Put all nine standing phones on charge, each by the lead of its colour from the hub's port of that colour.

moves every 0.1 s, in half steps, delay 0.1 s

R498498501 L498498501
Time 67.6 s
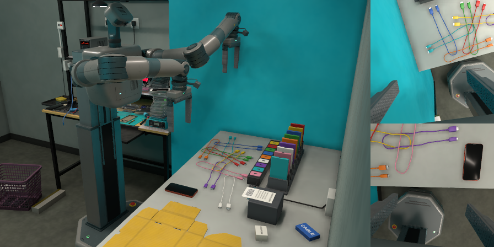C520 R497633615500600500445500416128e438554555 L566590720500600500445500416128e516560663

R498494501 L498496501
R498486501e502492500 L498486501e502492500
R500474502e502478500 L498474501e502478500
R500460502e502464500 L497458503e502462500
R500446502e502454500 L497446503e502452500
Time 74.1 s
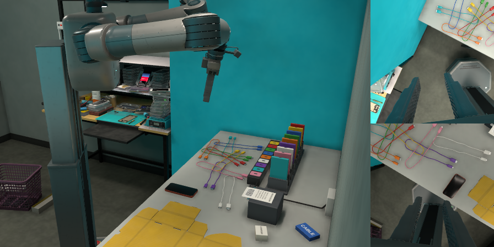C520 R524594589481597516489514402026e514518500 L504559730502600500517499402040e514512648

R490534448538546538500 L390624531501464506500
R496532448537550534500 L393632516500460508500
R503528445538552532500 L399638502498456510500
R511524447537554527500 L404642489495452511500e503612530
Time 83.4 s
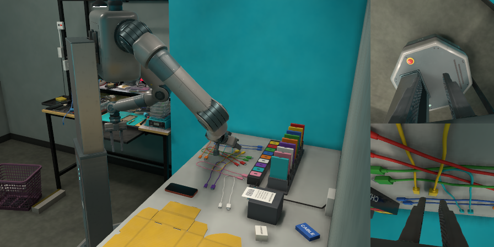C520 R573684671553556564423500564025e528600557 L400715726506597477597500526040e470618716

hold
hold
R498500501
hold
R498502500
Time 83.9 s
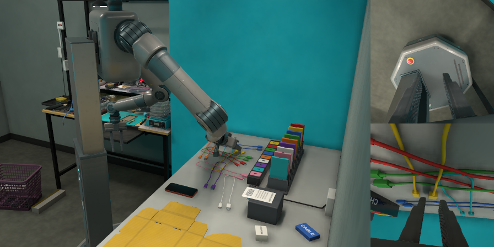C520 R573685671553556563424500565025e527601558 L400715726506597477597500526040e470618716

R498504500
R498508500
R498508501
R498510500
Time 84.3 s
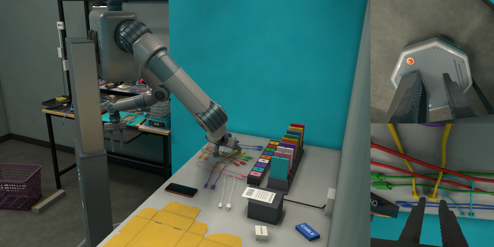C520 R573686671553556563424500565025e527602558 L400715726506597477597500526040e470618716

R498510500
R498510500
R498510500
R498498500
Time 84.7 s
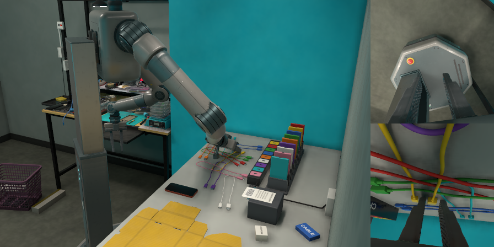C520 R573688671553556564424500565025e526603559 L400715726506597477597500526040e470618716

hold
hold
hold
hold
